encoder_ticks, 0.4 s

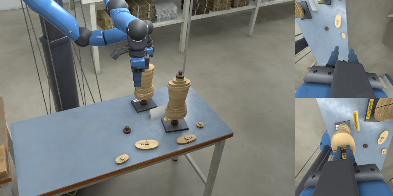R joints -54 35 68 0 -104 -16, 405 235 284, 0 0 -100, 94 -34 0, 17. L joints -26 69 36 0 -105 79, 680 -77 467, 0 0 -100, 80 -60 0, 34. Torso joints 821. Base. Camera 1420 -757 1166, -56 56 -62, 69 72 3
1431,2446,2827,2049,870,1869,17,1752,2828,2459,2047,858,2951,34,821,0,0,2048

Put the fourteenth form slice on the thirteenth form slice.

1431,2448,2829,2049,867,1869,34,1752,2827,2460,2047,857,2951,34,821,0,0,2048
